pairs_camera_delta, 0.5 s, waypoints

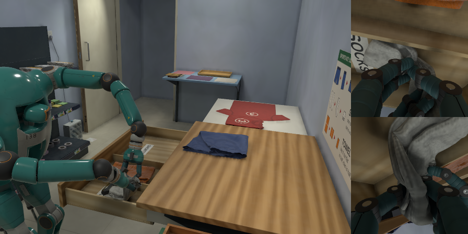R -184 284 1189, 31 43 85, -70 -49 51, 0, tips 0 -7 146, 12 4 147, -12 6 147. L -203 285 1243, -17 98 -6, 98 16 -14, 0, tips 0 5 146, 12 -2 147, -12 -5 147. Base. Camera 1476, 3 -94 -33

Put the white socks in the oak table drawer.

R: position x=+0 y=+0 z=+0 rotation rx=+0.0 ry=+0.0 rz=-0.1 thumb thumb_x=+0 thumb_y=+27 thumb_z=-16 index index_x=+0 index_y=-23 index_z=-12 middle middle_x=+0 middle_y=-22 middle_z=-12 | L: position x=-4 y=-2 z=+0 rotation rx=-0.6 ry=+0.2 rz=-0.8 thumb thumb_x=+0 thumb_y=-26 thumb_z=-17 index index_x=+0 index_y=+21 index_z=-12 middle middle_x=+0 middle_y=+22 middle_z=-12 | base forward=+0 left=+0 turn_left=+0.0
